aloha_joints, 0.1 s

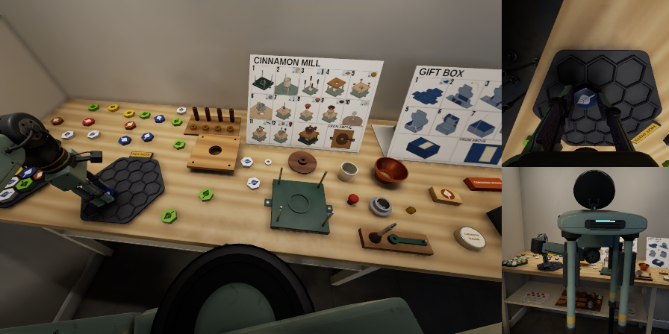R joints -95 99 92 95 -105 -86 -105, 598 366 40, 3 -10 -99, 96 27 0, 39. Torso joints 618. Base. Head -10 52. Camera 230 -13 541, 61 -11 -79, -17 -98 0
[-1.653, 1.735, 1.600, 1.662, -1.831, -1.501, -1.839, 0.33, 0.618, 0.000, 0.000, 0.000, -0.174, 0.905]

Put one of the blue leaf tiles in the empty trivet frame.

[-1.653, 1.731, 1.605, 1.664, -1.827, -1.496, -1.840, 0.25, 0.618, 0.000, 0.000, 0.000, -0.174, 0.905]
